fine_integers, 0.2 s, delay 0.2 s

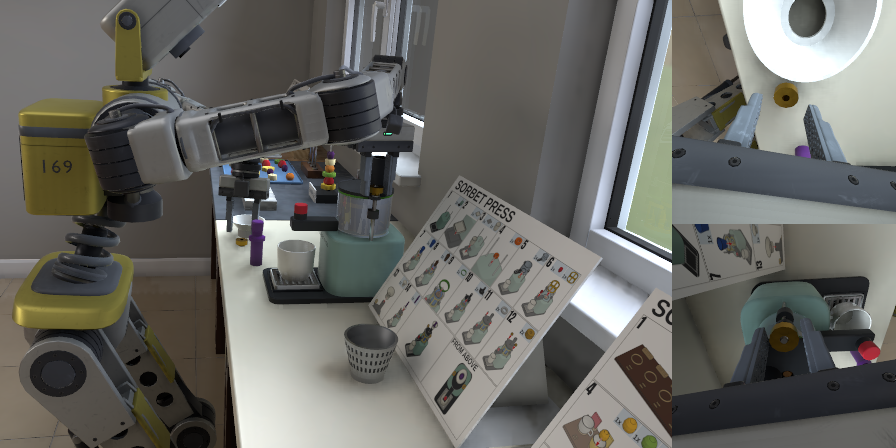R 465 -13 227, 0 0 -100, -98 -18 0, 35. L 243 303 44, -5 -17 -98, 96 -27 -1, 46. Base. Camera 142 -1063 497, 22 93 -30, 97 -21 8
46511,-1340,22749,24096,-20144,62,3528,24256,30316,4353,24105,18362,-2199,4614,0,0,0

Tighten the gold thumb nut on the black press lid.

46487,-1283,22751,30327,-7999,36,3527,24235,30287,4368,24106,18364,-2201,4614,-14,0,0
